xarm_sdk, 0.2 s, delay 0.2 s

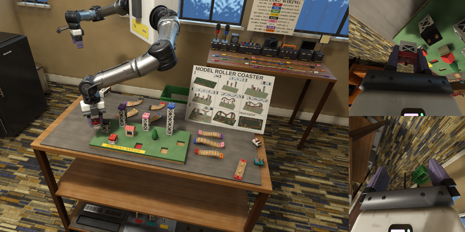R 385 -340 207, 0 0 -100, 0 -100 0, 94. L 544 441 121, 3 12 -99, -99 17 -1, 35. Base. Camera 754 1316 782, -48 -65 -58, -83 56 6
right.set_servo_cartesian([385.2, -339.9, 207.1, -179.9, 0.0, 0.0])
right.set_gripper_position(850)
left.set_servo_cartesian([543.7, 441.1, 121.5, -179.4, 7.1, -99.8])
left.set_gripper_position(318)
base.move(0.0, 0.0, 0.0)

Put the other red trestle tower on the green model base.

right.set_servo_cartesian([385.2, -340.0, 207.4, -180.0, 0.0, 0.0])
left.set_servo_cartesian([464.1, 528.6, 112.9, -180.8, 8.9, -67.7])
left.set_gripper_position(0)
base.move(-0.1, 0.1, 0.0)
